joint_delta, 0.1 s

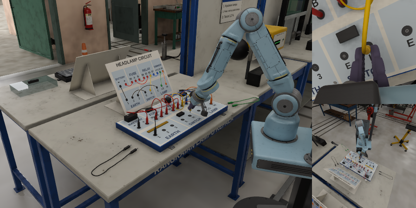R joints 15 28 30 133 -105 44 124, 498 -7 54, 42 -35 -84, -64 -77 0, 10. Torso joints 515. Base. Camera 335 1231 666, 24 -87 -43, -96 -27 0

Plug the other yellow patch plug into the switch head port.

R498505498506473505527490 B500500500
